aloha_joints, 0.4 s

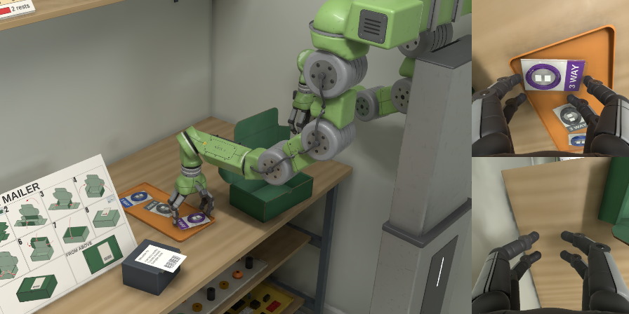R joints 12 -2 50 56 48 -131 -55, 521 -289 137, 0 0 -100, -1 100 0, 34, tips 19 -25 147, 18 25 147, -18 24 146, -18 -24 146. L joints 7 0 35 54 34 -104 -81, 526 246 28, 6 -2 -100, 27 96 -1, 95, tips 18 59 146, 18 -53 146, -18 -49 147, -18 37 147. Torso joints 799. Base. Camera -681 1326 1091, 61 -64 -47, -72 -70 3
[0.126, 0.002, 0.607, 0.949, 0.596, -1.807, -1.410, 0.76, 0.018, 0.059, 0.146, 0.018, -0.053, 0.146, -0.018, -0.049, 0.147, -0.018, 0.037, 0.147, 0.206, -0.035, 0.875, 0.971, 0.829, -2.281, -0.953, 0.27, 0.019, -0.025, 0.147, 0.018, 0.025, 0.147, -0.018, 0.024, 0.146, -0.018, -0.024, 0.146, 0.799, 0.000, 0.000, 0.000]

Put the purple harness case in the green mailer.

[0.122, -0.161, 0.854, 1.060, 0.744, -2.114, -1.192, 0.64, 0.018, 0.053, 0.147, 0.018, -0.046, 0.147, -0.018, -0.052, 0.147, -0.018, 0.044, 0.146, 0.206, -0.036, 0.875, 0.971, 0.830, -2.282, -0.953, 0.27, 0.019, -0.025, 0.147, 0.018, 0.025, 0.147, -0.018, 0.024, 0.146, -0.018, -0.024, 0.146, 0.799, 0.000, 0.000, 0.000]
